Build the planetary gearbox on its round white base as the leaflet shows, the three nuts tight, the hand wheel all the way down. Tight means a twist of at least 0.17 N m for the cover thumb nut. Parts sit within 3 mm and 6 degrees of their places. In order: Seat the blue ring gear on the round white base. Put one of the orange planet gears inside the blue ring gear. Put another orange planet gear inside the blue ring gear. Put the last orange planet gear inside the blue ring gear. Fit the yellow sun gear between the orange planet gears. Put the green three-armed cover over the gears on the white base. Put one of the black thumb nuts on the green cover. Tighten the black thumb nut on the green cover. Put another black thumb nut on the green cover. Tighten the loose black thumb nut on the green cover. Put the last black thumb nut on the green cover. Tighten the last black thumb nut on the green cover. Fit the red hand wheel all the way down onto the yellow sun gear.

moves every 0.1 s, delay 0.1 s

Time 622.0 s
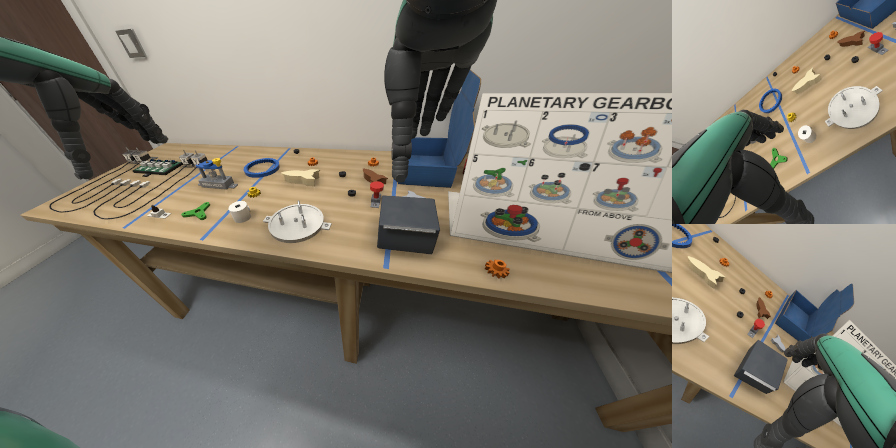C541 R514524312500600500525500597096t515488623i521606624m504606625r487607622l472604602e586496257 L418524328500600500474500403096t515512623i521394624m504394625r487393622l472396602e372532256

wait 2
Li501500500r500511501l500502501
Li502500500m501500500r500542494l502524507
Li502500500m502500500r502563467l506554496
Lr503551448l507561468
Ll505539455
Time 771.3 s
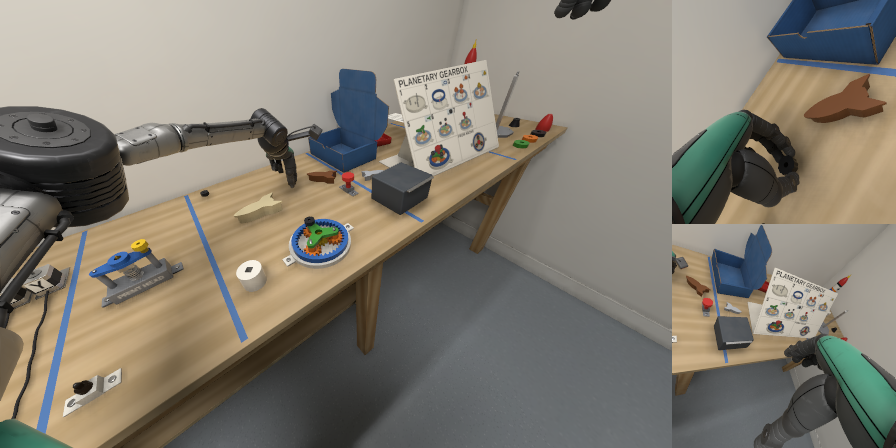C541 R556495314500600500509500600096t515488623i521606624m504606625r487607622l472604602e603498241 L459580401499600500517500402018t515470624i524438625m506437625r491460562l480460556e423518302

L515473451500467500500r499500497l500500498
L515481447500465500500e506477495
L516486448500465500500i499504499r500499498l500499498e511480496
L515490448499464500500e515484498
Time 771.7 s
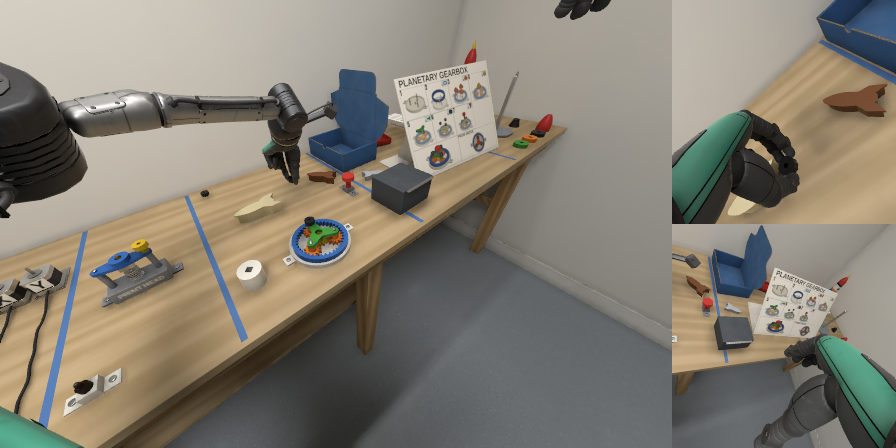C541 R556495314500600500509500600096t515488623i521606624m504606625r487607622l472604602e603498241 L465569382500600501558501418018t515471624i524439625m506438625r490460559l479460553e421507299

L516492448499464500500
L516494447499465500500r499499499l500499499
L516497446499465501500e519491500
L517500445499466500500e519491500
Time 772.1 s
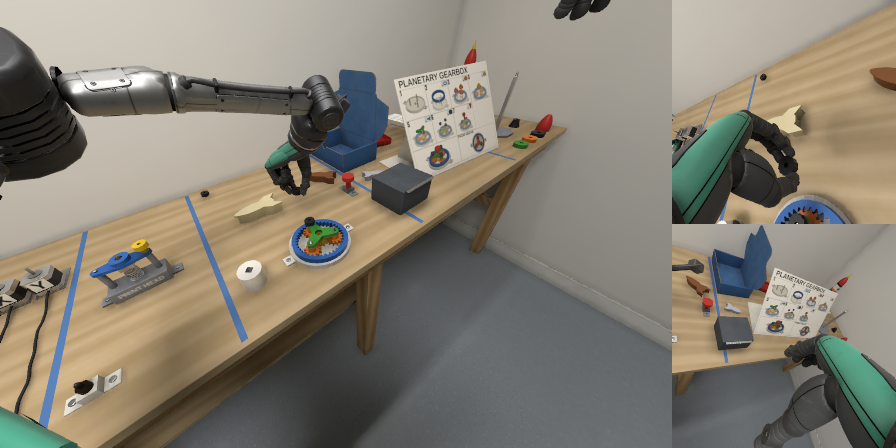C541 R556496314500600500509500600096t515488623i521606624m504606625r487607622l472604602e603498241 L471565360500600501590501457018t515471624i523438625m506437625r490459557l479459552e427502298

L517502446499468500500t500490498r500498499e515494500
L514506453498474500500e512496500
L511509463498481500500e510495499
L506512478499488500500e510495499
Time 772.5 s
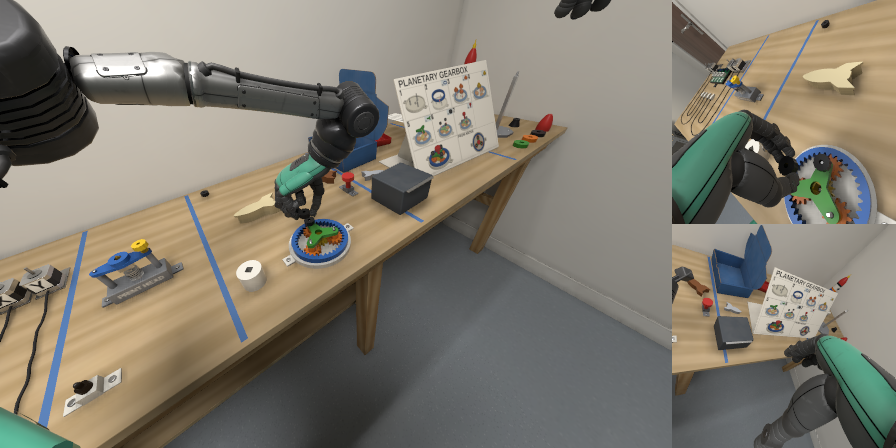C541 R556495314500600500509500600096t515488623i521606624m504606625r487607622l472604602e602498241 L477566338499600501600501500018t515471624i523438625m506437625r490458556l478459551e432498298

L502512491e507498500
L500508498499498500500e503500500
hold
hold
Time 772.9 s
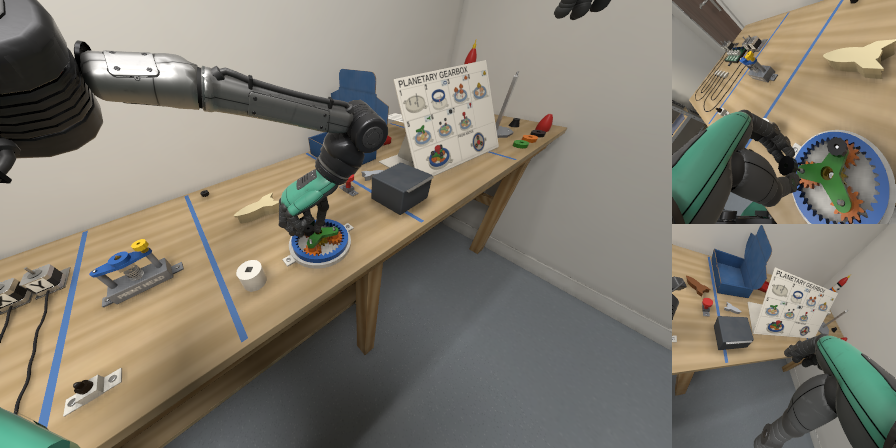C541 R556495314500600500509500600096t515488623i521606624m504606625r487607622l472604602e603498241 L479571333499600500599501511018t515471624i523438625m506437625r490457556l478459551e435497297

hold
hold
hold
L500501500500500499500
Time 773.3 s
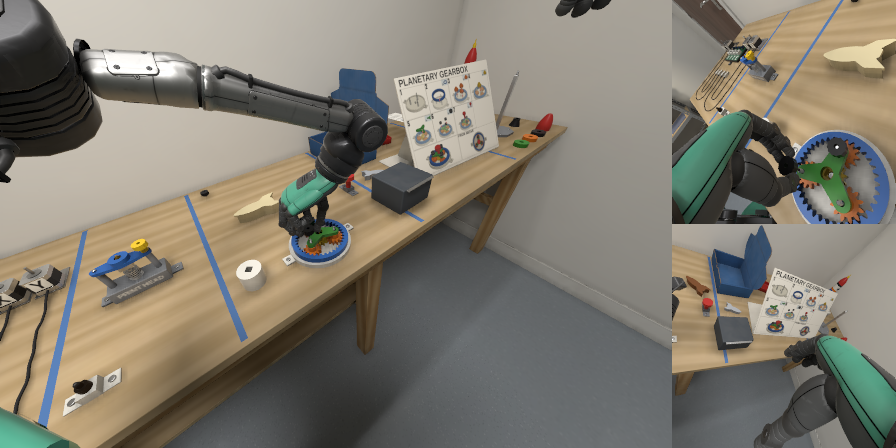C541 R556495314500600500509500600096t515488623i521606624m504606625r487607622l472604602e602498241 L479571333499600500599501511018t515471624i523438625m506437625r490457556l478459551e435497297

L501502501
L500506500500500499500
L500509500
L500508500
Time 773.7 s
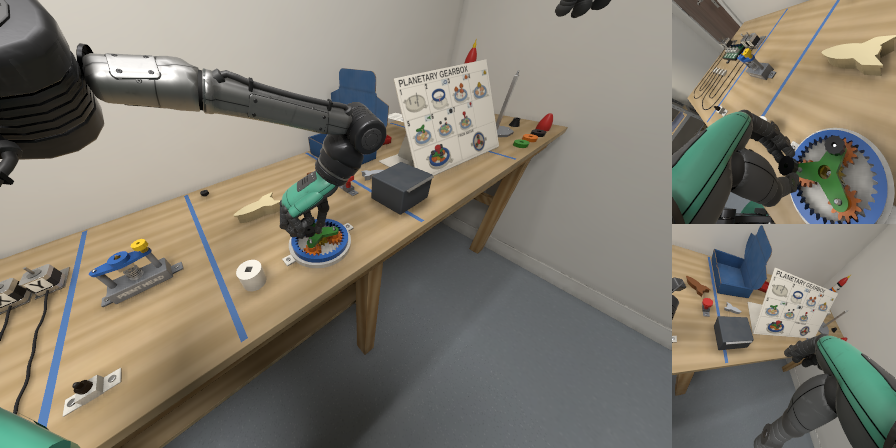C541 R556495314500600500509500600096t515488623i521606624m504606625r487607622l472604602e602498241 L479572333500600500599500511018t515471624i523438625m506437625r490457556l478459551e435498297

L500504500
hold
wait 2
L500500500
L500501500
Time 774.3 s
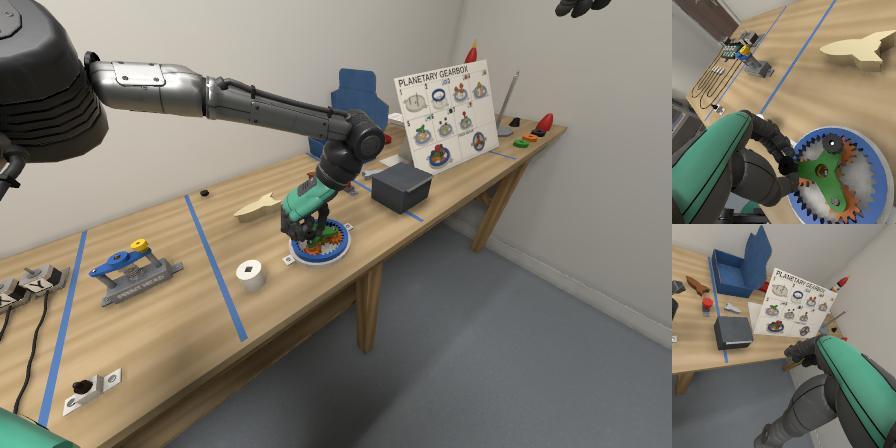C541 R556495314500600500509500600096t515488623i521606624m504606625r487607622l472604602e602498241 L479574333500600500599500511018t515471624i523438625m506437625r490457556l478459551e435499298

L500504500
L500506500
L500505500
L500504499
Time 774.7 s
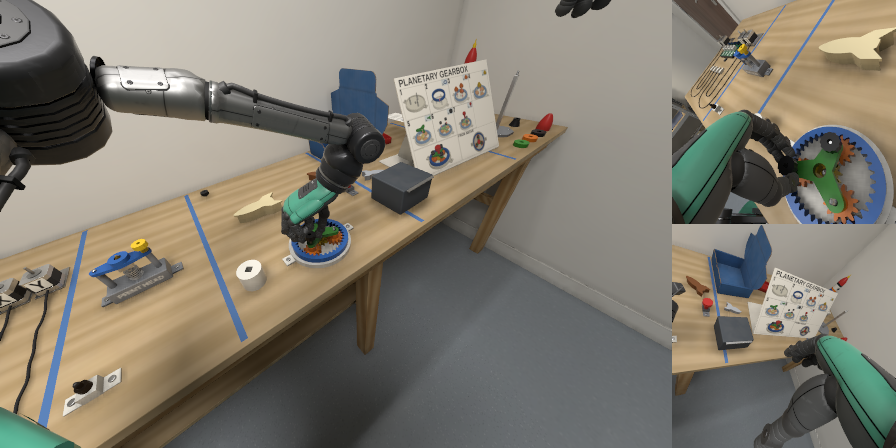C541 R556495314500600500509500600096t515488623i521606624m504606625r487607622l472604602e603498241 L479576333500600500599500511018t515471624i523438625m506437625r490457556l478459551e435499298

hold
L500501500
hold
hold
L500500500500504500500t502483495i499509497m499509497
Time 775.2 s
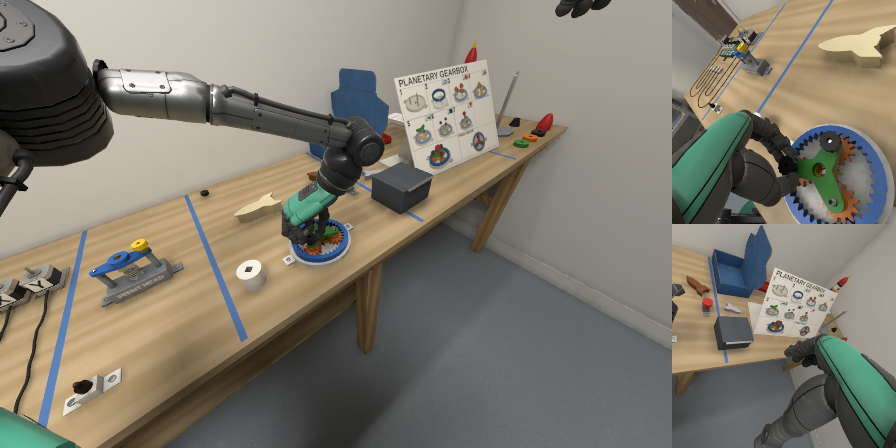C541 R556495314500600500509500600096t515488623i521606624m504606625r487607622l472604602e603498241 L479577333500600500599500511018t515470624i523438625m506437625r490457556l478459551e435500299

L500500500501510501500t503474490i498513495m499513494
L501500500501521501500
L500500499500533500500t503473490i498514495m500513494e488489493
L500500499499544500500t503474490
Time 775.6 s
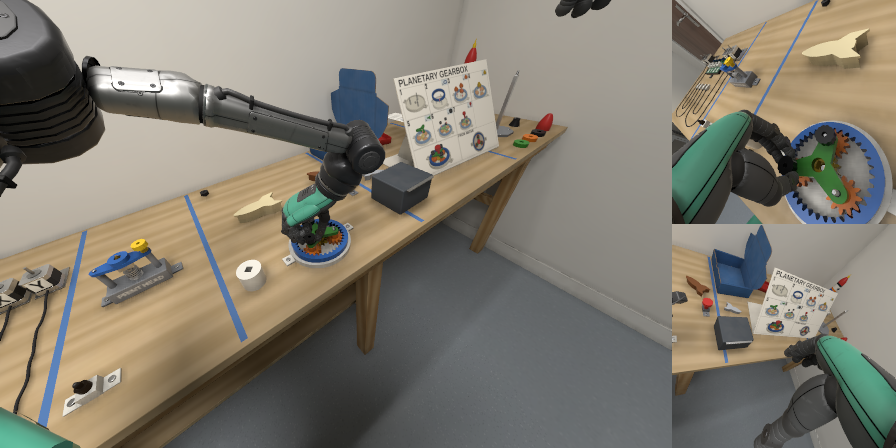C541 R556495314500600500509500600096t515488623i521606624m504606625r487607622l472604602e602498241 L479577333499600501599501489016t515469624i523439625m505438625r490457556l478459551e434499298

L500500499499551500500
L500500499499554500500e458505491
L501501499500554500500t502475491m500513495e448517491
L501501498500554500500e444523487
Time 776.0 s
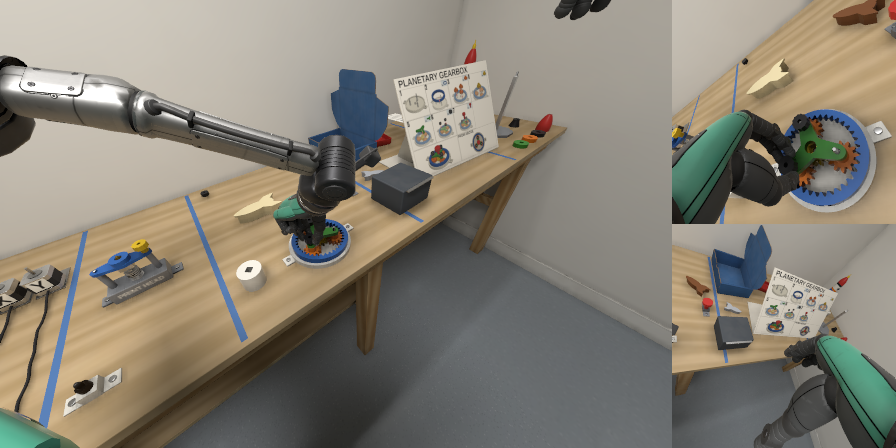C541 R556495314500600500509500600096t515488623i521606624m504606625r487607622l472604602e602498241 L479577333499600500566500425016t516469624i524439625m506438625r490457556l478459551e421497294

L501500498499554500500t502477492i498512496m500512495e443528482
L500501498499555500500t502478492
L500501498500554499500t502479493i497511496m499512495e451532473
L500501498500552499500t502481493m499511495
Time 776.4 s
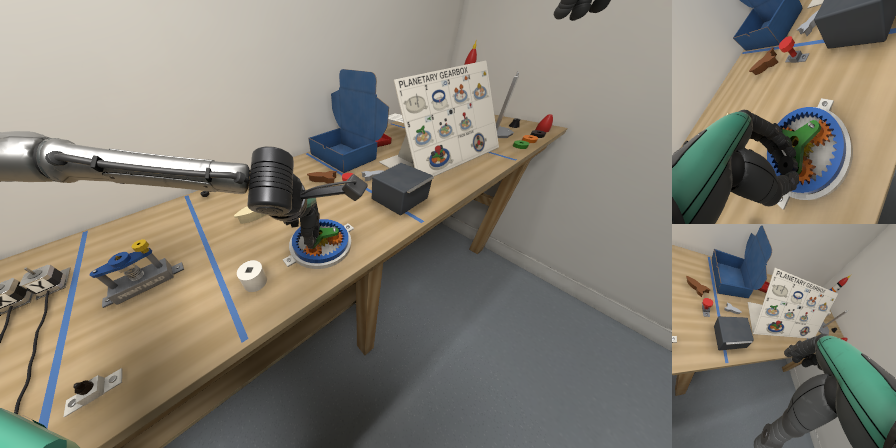C541 R556496314500600500509500600096t515488623i521606624m504606625r487607622l472604602e603498241 L479577333499600500492500400016t515469624i525439625m507437625r490457556l478459551e399508287

L500501499499549499500t502482494i498510496
L500501499499546500500t502481494
L499501499499543500500t502478492i498512496m500512495
L499501499499542499500t503475491i497512496m500513495
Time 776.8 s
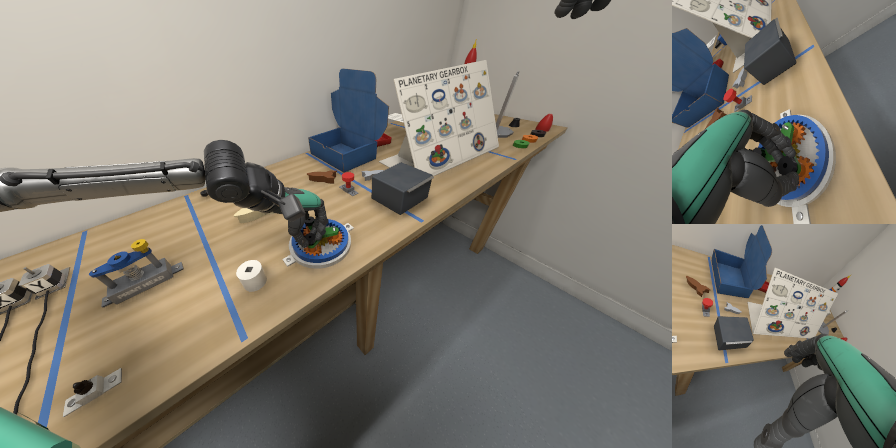C541 R556495314500600500509500600096t515488623i521606624m504606625r487607622l472604602e603498241 L479577333499600501429500429016t515470624i524440625m506438625r490457556l478459551e386517279

Re500500500 L499501500499543499500t503474491e502513506
L499501500500543500500t503474490i498513495m500513494e508518512
L499502500499546501500
L499502500499551501500t502475491m500512495
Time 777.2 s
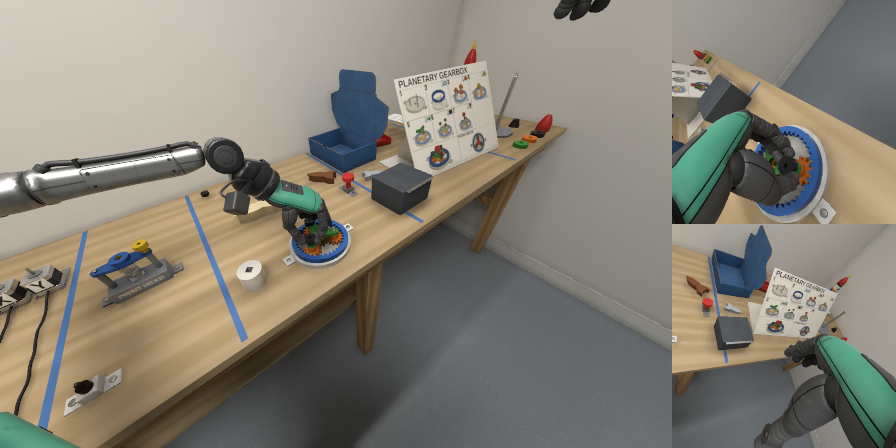C541 R556496314500600500509500600096t515488623i521606624m504606625r487607622l472604602e603498241 L479577333499600501401500484016t516470624i523439625m506438625r490457556l478459551e387522281

L500502500499555500500t502477492i498512496
L500502500499556500500m499511495
L500502500499555501500t501478492i498511496
L500502501499555502500t501479493m500510496e546500528
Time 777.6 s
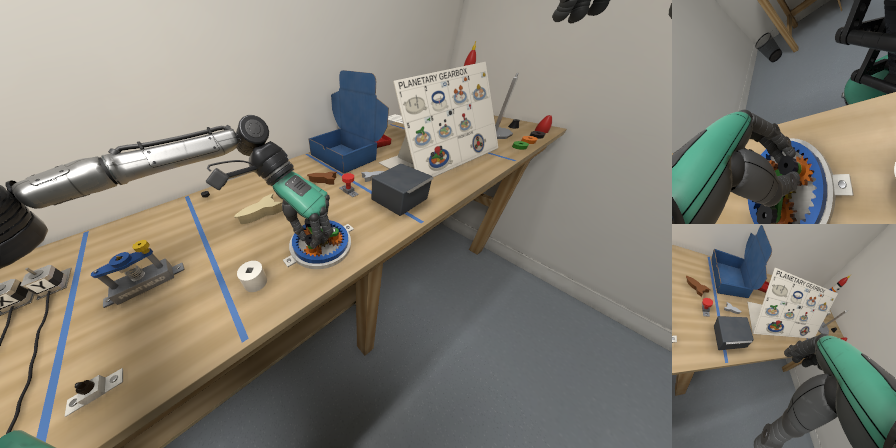C541 R556496314500600500509500600096t515488623i521606624m504606625r487607622l472604602e603498241 L479577333501600501419500559016t516470624i524439625m506439625r490457556l478459551e399526292

L500501501499541501500i498510496
L500501501499520501500i498511496
Lt500478492
Lm499510496
